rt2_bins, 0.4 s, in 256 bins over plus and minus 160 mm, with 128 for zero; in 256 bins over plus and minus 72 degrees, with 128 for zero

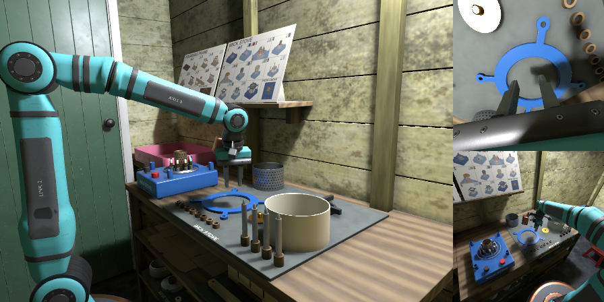R 589 -109 102, 5 12 -99, -91 42 0, 34. Camera 25 -885 391, 56 81 -18, 82 -58 -4

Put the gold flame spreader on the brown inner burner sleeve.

0 128 59 112 120 131 134 176
